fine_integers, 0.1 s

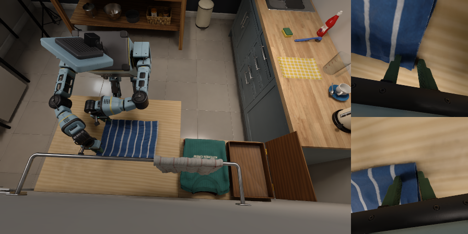R 685 -52 18, 18 12 -98, -7 -99 -14, 33. L 457 -30 16, 1 13 -99, -9 -99 -14, 33. Base. Camera 949 420 1131, -41 5 -91, 3 100 4
68536,-5195,1769,-29972,1186,-2710,3258,45730,-3027,1555,-30031,1334,-34,3315,0,0,0

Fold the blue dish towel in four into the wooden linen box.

68536,-5196,1469,-29972,1189,-2709,3258,45800,-2957,1255,-30025,1317,-35,3325,0,1,-1
